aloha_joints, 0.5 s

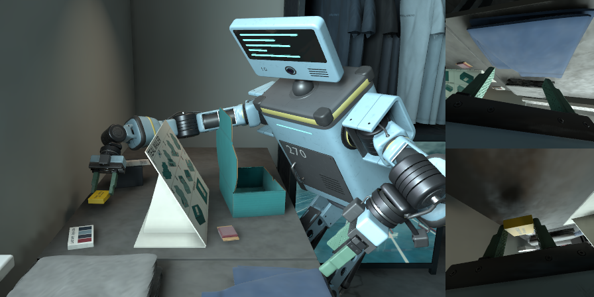R joints 108 38 -66 54 104 -61 131, 745 -282 54, 41 56 -72, -81 59 0, 48. L joints 83 68 -19 73 99 -94 125, 556 526 150, 36 -51 -78, 81 59 -1, 90. Torso joints 284. Base. Camera 1105 1002 540, -52 -81 -26, -84 54 1
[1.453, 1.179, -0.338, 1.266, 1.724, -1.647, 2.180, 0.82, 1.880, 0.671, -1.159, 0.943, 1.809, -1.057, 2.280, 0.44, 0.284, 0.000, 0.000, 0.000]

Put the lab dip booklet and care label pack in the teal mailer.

[1.450, 1.181, -0.336, 1.271, 1.726, -1.646, 2.182, 0.82, 1.894, 0.727, -1.133, 0.999, 1.834, -1.130, 2.252, 0.36, 0.284, 0.000, 0.000, 0.000]
